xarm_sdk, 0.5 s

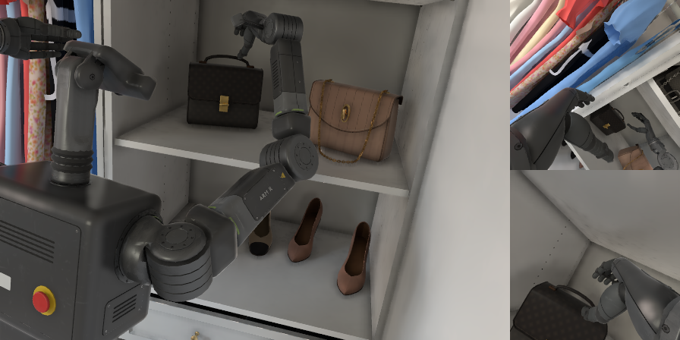R 633 -3 661, 43 61 -67, 55 41 73, 60, tips 15 9 124, 21 84 125, 4 85 125, -12 85 122, -27 87 110. L 216 170 666, 82 -57 -3, -57 -82 9, 96, tips 15 12 123, 21 -106 124, 4 -106 125, -13 -107 122, -28 -104 102. Camera -455 -548 754, 86 37 -35, 42 -90 10
right.set_servo_cartesian([632.7, -3.0, 661.2, 132.5, -8.8, 136.5])
right.set_gripper_position(535)
right.move_thumb(14.6, 9.0, 124.4)
right.move_index(21.0, 84.1, 125.4)
right.move_middle(4.0, 84.8, 125.1)
right.move_ring(-12.4, 85.0, 121.7)
right.move_little(-27.0, 87.0, 109.6)
left.set_servo_cartesian([216.2, 169.6, 665.8, 107.6, -84.6, 37.5])
left.set_gripper_position(850)
left.move_thumb(15.0, 12.0, 123.1)
left.move_index(21.1, -105.6, 124.2)
left.move_middle(3.9, -106.2, 125.3)
left.move_ring(-12.6, -106.9, 121.5)
left.move_little(-28.2, -104.4, 102.2)

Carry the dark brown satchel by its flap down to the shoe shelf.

right.set_servo_cartesian([656.1, 25.3, 650.7, 139.8, -16.5, 132.0])
right.set_gripper_position(533)
right.move_thumb(14.6, 9.1, 124.2)
right.move_index(21.0, 84.2, 125.4)
right.move_middle(4.1, 85.0, 124.8)
right.move_ring(-12.5, 84.9, 121.7)
left.set_servo_cartesian([216.1, 170.2, 665.8, 108.0, -84.7, 37.0])
